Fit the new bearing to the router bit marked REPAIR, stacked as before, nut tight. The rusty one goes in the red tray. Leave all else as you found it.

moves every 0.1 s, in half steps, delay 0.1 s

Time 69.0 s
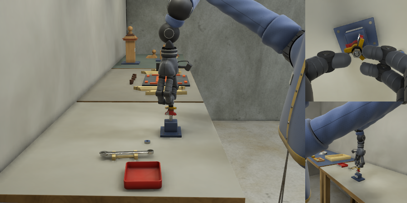C513 R511579581500600500456500410014t500481659i515518660m485517660e551460677

R507498500501592502500e499512510
R506498498500562500500
R503496498500526500500
hold
hold
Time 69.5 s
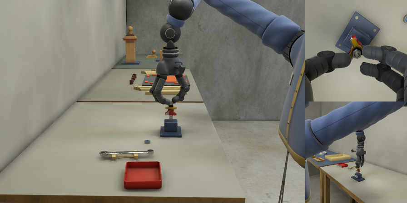C513 R512579582500600500411500455014t500481659i515518660m485517660e551462679

R502498499502496499500t500503500i500497500m500497500
R502498499500494500500t500505500i500495500m500495500
R501496497500492500500t500505500i500495500m500495500
R502496499500490500500t500504500i500495500m500495500
R501496497500490500500t500504500i500500499m500495500
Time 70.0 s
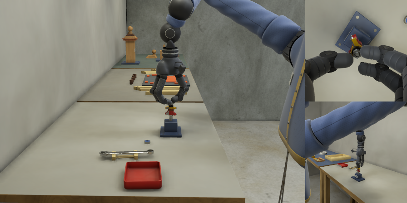C513 R512579582500600500413500451007t500485659i515515660m485514660e551462679

R501498497500486500500i500500499m500495500
R501498497500466500500t500500499i500498499m500500499
R499498496500444500500t500501498i500496499m500500499e502494496
R498498494500424500500t500503497i500494498m500499498
R497498492500410500500e502490492
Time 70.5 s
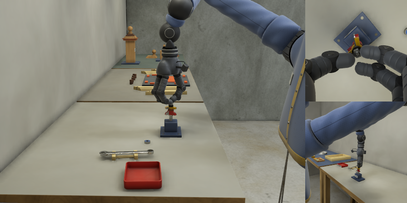C513 R512579582501600500434500425003t500486659i515515661m485510660e552461678

R500498493500404500500t500504497i500494497m500497498e502488492
R500498493500404500500m500498499
R502498492500402500500t500504498e503490493
R502498492500404500500i500493497
R503498491500402500500e503488493
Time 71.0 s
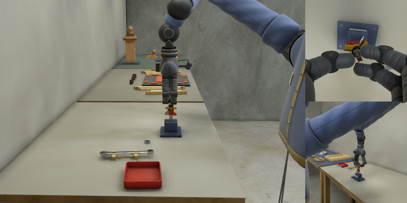C513 R511579581500600500509500400001t500487658i515515661m485507658e552457675

R504498492500404500500e503488493
R504498492500404500500e504488495
R506498494500402500500e505490497
R507498496500404500500e507490496
R508498494499406498500e507490496
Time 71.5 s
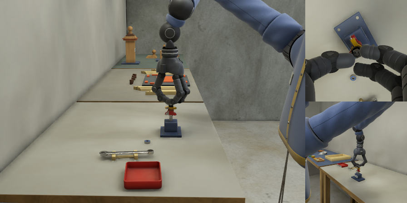C513 R512579579500600500585500447001t500487658i515514661m485507658e553453672

R508498497499404498500e506490498
R508498497500402500500e506490498
R509498499500404500500e508490497
R509498499500404500500e509490499
R507498500500404500500e508490502
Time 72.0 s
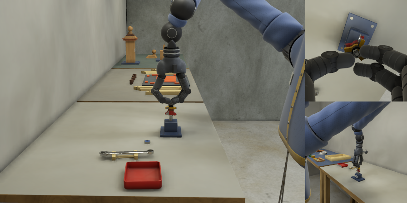C513 R513579579500600500594500533001t500486658i515514661m485507658e555449670

R508498502499404498500
R507498503499404498500e510492501
R505498504500404500500
R505498504500404500500e510490501
R503498505500404500500
